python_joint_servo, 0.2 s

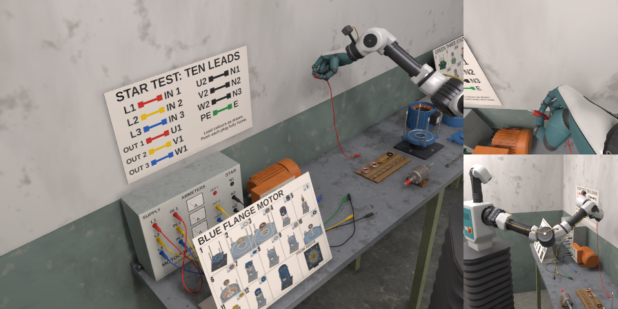R joints 44 65 70 -115 71 -141, 555 -525 436, 48 45 -76, 71 -71 3, 0, tips 19 36 105, 19 56 108, 7 45 62, -10 43 55, -22 43 50. Torso joints 448. Base. Camera 342 872 1004, 32 -79 -52, -94 -32 -9
arm.servo_j([0.768, 1.132, 1.229, -2.004, 1.241, -2.459])
arm.gripper.move(0.000)
arm.move_thumb(0.019, 0.036, 0.105)
arm.move_index(0.019, 0.056, 0.108)
arm.move_middle(0.007, 0.045, 0.062)
arm.move_ring(-0.010, 0.043, 0.055)
arm.move_little(-0.022, 0.043, 0.050)
torso.move(0.448)
base.move(0.000, 0.000, 0.000)

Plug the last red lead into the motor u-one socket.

arm.servo_j([0.925, 1.116, 1.194, -2.022, 1.347, -2.480])
arm.move_thumb(0.019, 0.044, 0.102)
arm.move_index(0.021, 0.047, 0.102)
arm.move_middle(0.007, 0.045, 0.063)
arm.move_little(-0.022, 0.042, 0.050)
